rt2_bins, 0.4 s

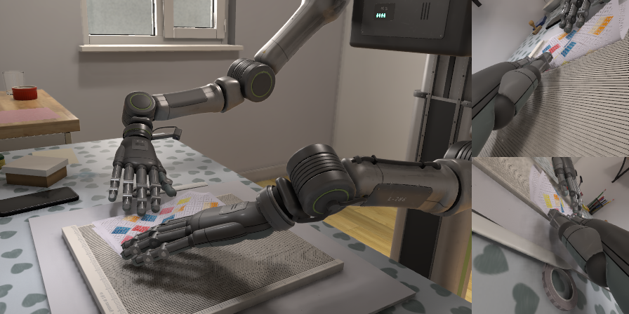R 754 -48 721, 19 22 -96, 13 96 25, 35, tips 66 124 88, 32 171 115, 5 183 121, -21 172 116, -47 144 104. L 726 247 727, 21 -10 -97, -78 58 -23, 35, tips 66 -124 89, 32 -171 115, 6 -183 120, -21 -172 116, -48 -147 101. Camera 929 765 1106, -42 -86 -30, -90 43 3

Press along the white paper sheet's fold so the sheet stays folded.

0 128 128 128 128 128 128 182 128 128 128 128 128 128 128 128 128 128 128 128 128 128 128 127 131 119 127 128 127 177 128 128 128 128 128 128 127 129 129 128 128 128 128 128 128
